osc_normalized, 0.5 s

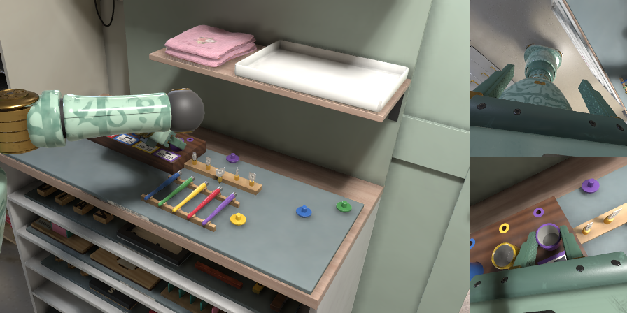R 454 -535 933, 45 -60 -66, -80 -60 1, 39. L 348 -1 1213, 0 0 -100, 0 -100 0, 110. Base. Camera -735 -529 1609, 84 -13 -52, -12 -99 5

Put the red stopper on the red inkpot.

[-0.002, 0.001, 0.001, 0.009, 0.001, 0.000, -0.10, 0.000, 0.000, 0.000, 0.000, 0.000, 0.000, -1.00, 0.000, 0.000, 0.000]
